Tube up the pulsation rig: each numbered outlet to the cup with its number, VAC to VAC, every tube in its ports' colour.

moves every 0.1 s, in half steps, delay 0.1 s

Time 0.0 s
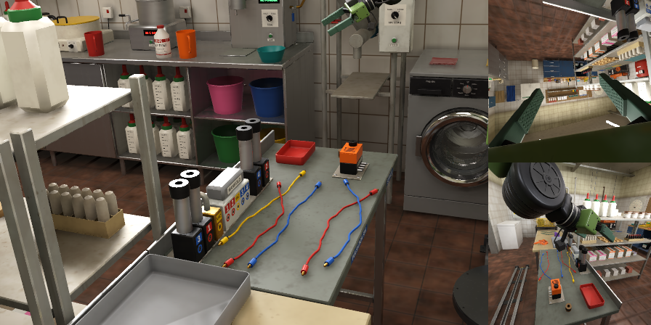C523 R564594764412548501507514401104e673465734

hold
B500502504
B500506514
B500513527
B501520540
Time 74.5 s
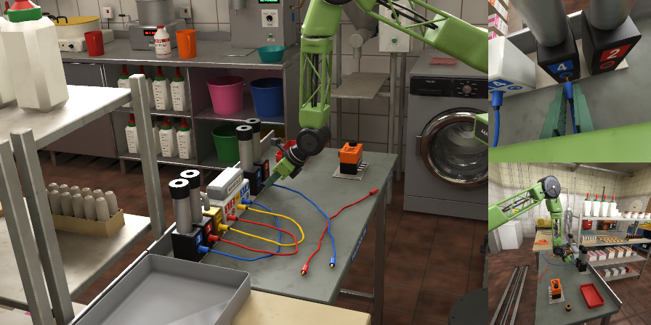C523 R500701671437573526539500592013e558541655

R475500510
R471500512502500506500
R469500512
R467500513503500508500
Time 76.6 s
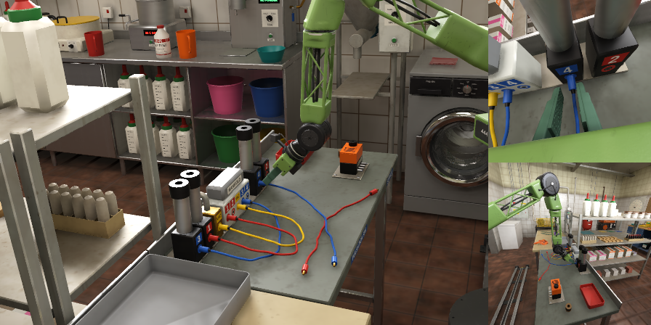C523 R502696668436573524535500594024e561537654

R554466401500456502500
R552478392500448502500
R547486388500446500500
R545490388498446500500
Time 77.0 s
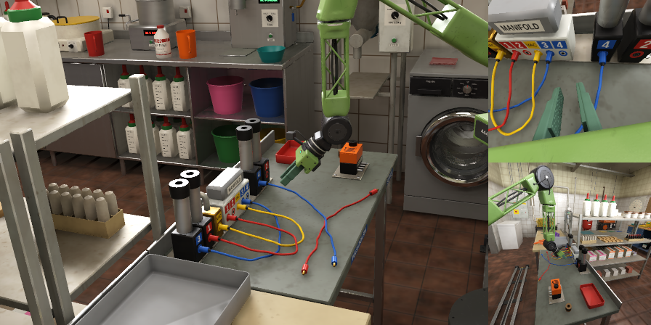C523 R514690646431572502502499600024e566529647

R543496390498446500500
R544498392498446500500
R543498390498444500500
R543500390498444500500
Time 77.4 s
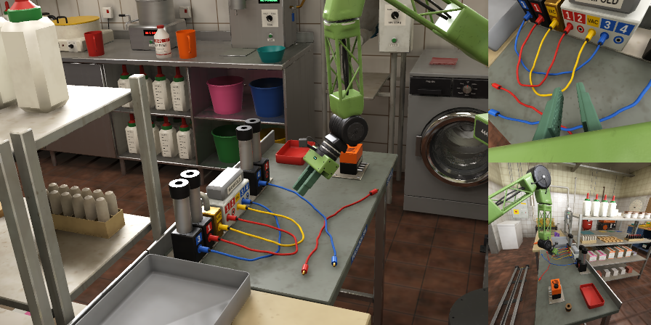C523 R524688622436572474463500593024e568527640

R542504392498444502500
R542506392498444502500
R540508397498446500500
R540510397498446500500
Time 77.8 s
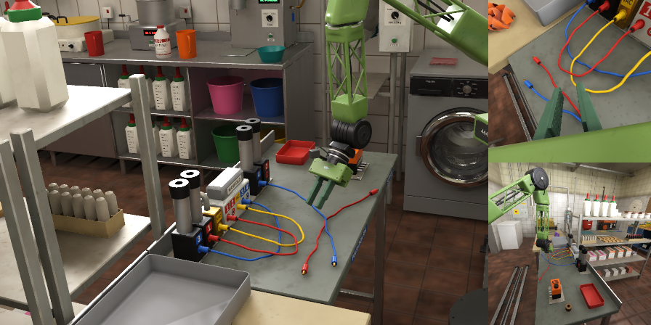C523 R532689602448571453432500573024e569528633

R538514401498446500500
R535518409498450500500
R528520424498456500500
R523520436500464500500
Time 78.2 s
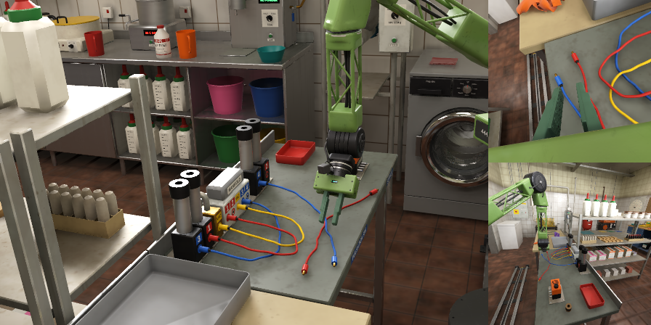C523 R542692579473571435408500539024e569531623

R516518451500472500500
R509516465498480500500
R505510482498488498500
R502502494500496500500
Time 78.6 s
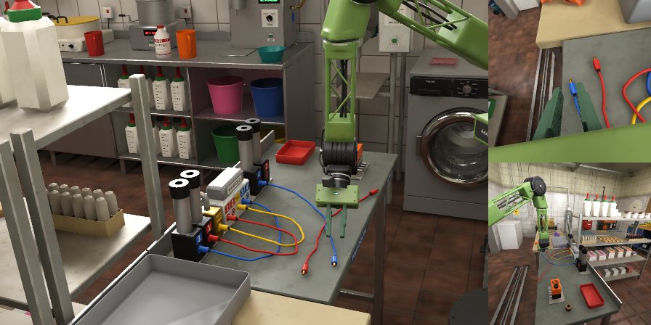C523 R545696569485571431402500520024e567536617

hold
hold
hold
hold
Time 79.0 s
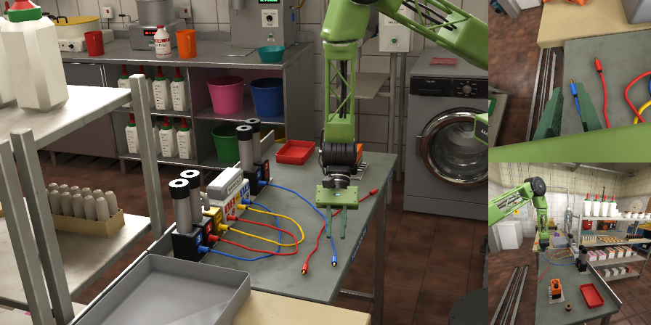C523 R545696569486571431402500520024e567536616

R497522492500498500500
R495544484500494498500
R493556483500494498500
R495552486500496500500
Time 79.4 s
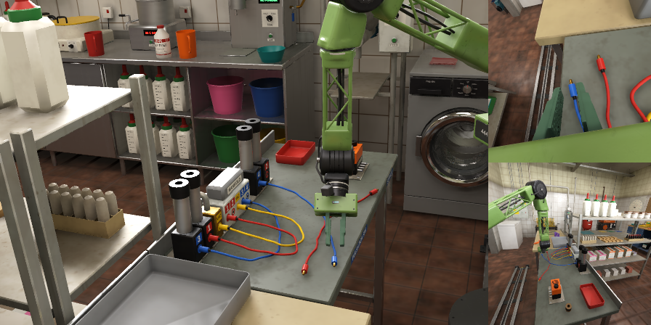C523 R544702566488571430401501517024e565541615

R497544490500496500500
R498534494500498502476
R500518498
R502504500500500500500
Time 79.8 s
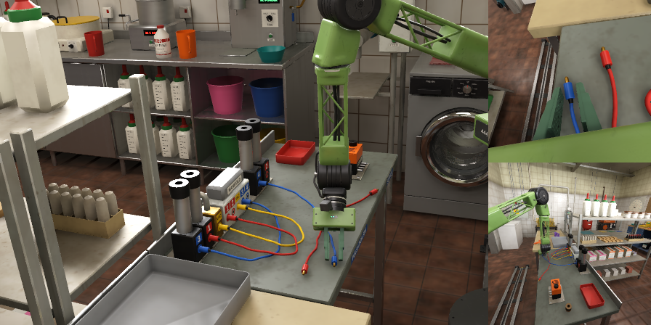C523 R543711565489571430401500515021e560550612

R500502500
hold
hold
hold
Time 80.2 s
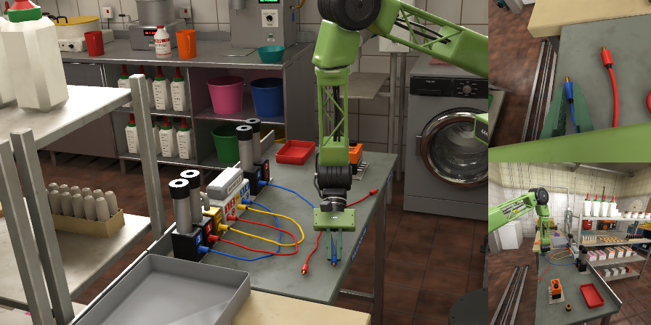C523 R543711565489571430401500515013e560551612

hold
R498474504500504500500
R493446515500510500500
R479428538500526500500
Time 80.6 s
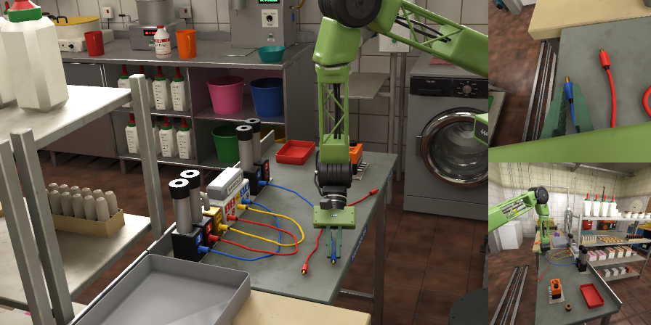C523 R543707565488570430401500517012e561549613

R463430561500542500500
R454442576500552500500
R450458582500556500500
R449474584500556500500
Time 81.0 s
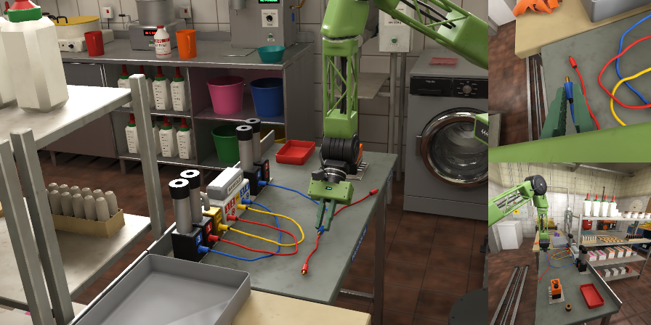C523 R535693579466570437412500548012e567535621

R449482584502556500500
R450486584502556500500
R451490586502558500500
R451494588502558502500
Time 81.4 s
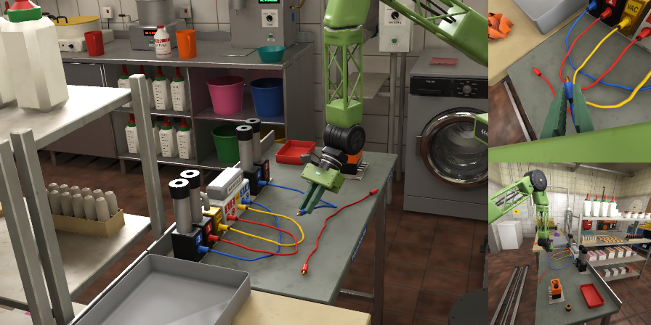C523 R524689598444571457439501579013e569529627

R453498588502558502500
R453500588500558500500
R453504588500556500500
R453508588502556500500
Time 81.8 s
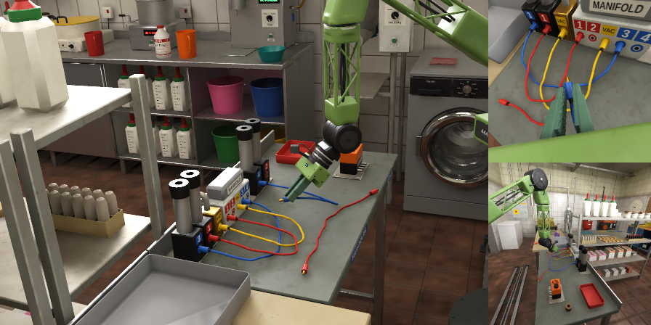C523 R513688617431571484478501598013e569528629

R453512588502558500500
R453518588502556500500
R454526584502552500500
R456536572502544500500
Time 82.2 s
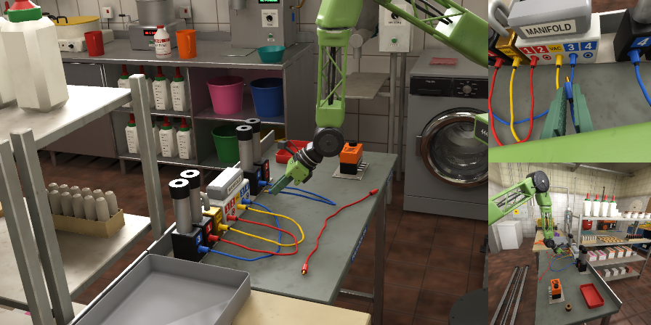C523 R503691636431571513519500598013e567531631

R458544555502532500500
R463544535500518500500
R472536520500508500500
R485518509
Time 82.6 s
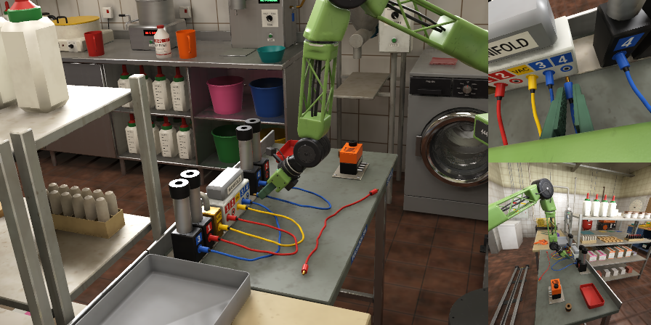C523 R495700647435571527539500592013e560541633

hold
hold
R492500503
R484500505
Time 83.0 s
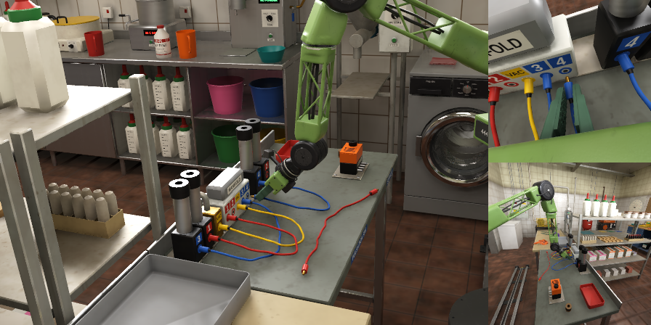C523 R494701648435571528539500592012e559543634

R481500508
R479500508
R479500508500500502500
R477500510
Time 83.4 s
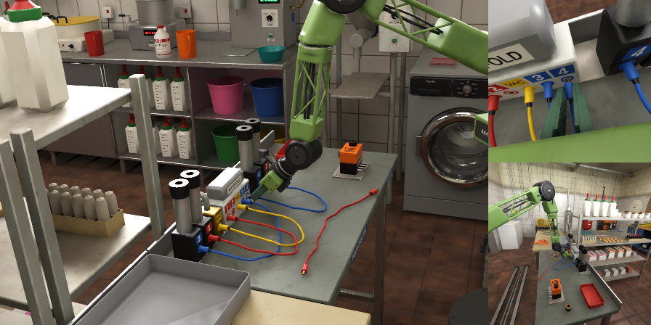C523 R490701649435571528539500592012e558544636

R475500510502500504500
R471498510502500506500
R477498508
hold
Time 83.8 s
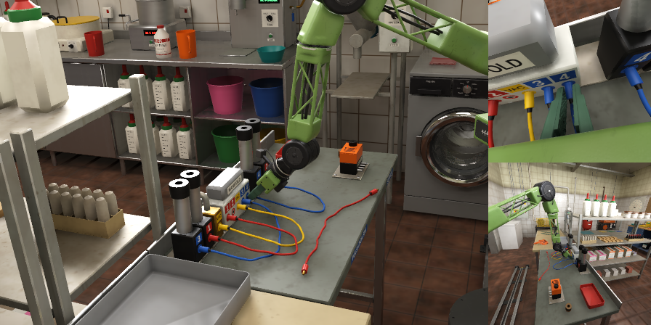C523 R488701650435571528539500592012e558545636

hold
R490500503500500504500
R502500498500500502500
R504500498500500500500
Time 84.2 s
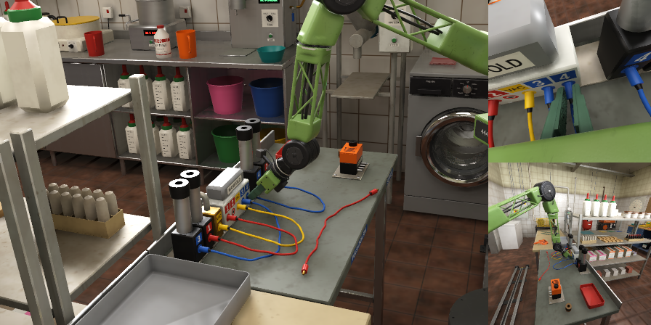C523 R488701650435571528539500592012e558545636

R504500500
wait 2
R504500502500500500512
R502500502
hold
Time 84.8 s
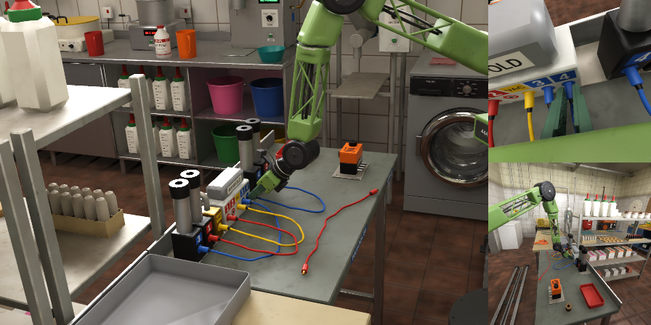C523 R488701650435571527539500592014e558545637

R502496498
R519480492500504500500
R543462491500510500500
R576454494500526498500
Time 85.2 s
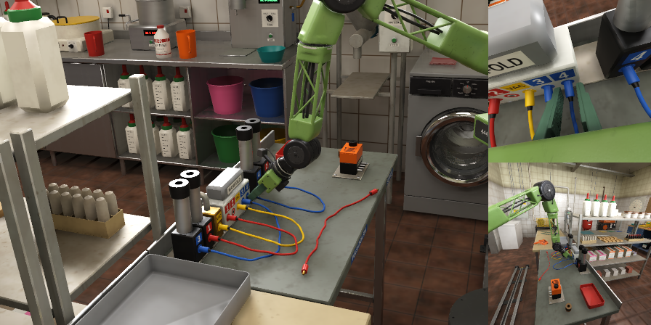C523 R490700649435571528540500592024e559543636

R598456502500542498500
R607466510500552498500
R607478514500556498500
R604490516500558498500
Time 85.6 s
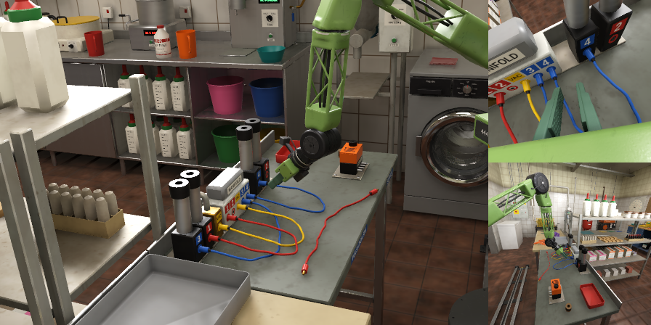C523 R509690649445571544563501578024e567532627

R602494516500560498500
R600496518500560498500
R598498518500560498500
R598500516498558498500
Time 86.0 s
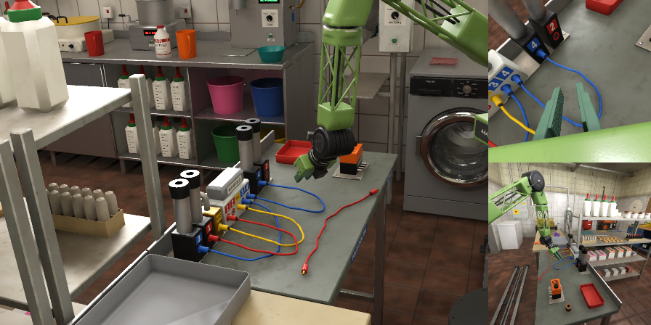C523 R531688653469572562590501544024e571529619

R597504514498558498500
R598506516500560498500
R595508515500560498500
R593508515498560500500
